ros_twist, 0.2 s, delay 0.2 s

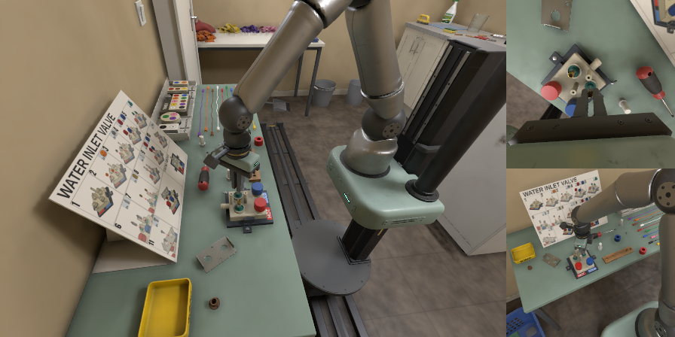R 486 96 900, 0 0 -100, 76 -65 0, 8. Base. Camera 515 555 1379, -11 -73 -67, -99 13 3

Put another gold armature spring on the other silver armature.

twist: {linear: {x: 0.000, y: 0.000, z: -0.005}, angular: {x: 0.00, y: 0.00, z: 0.00}}
gripper: {position: 0.008}
cmd_vel: {linear: {x: 0.000, y: 0.000}, angular: {z: 0.00}}
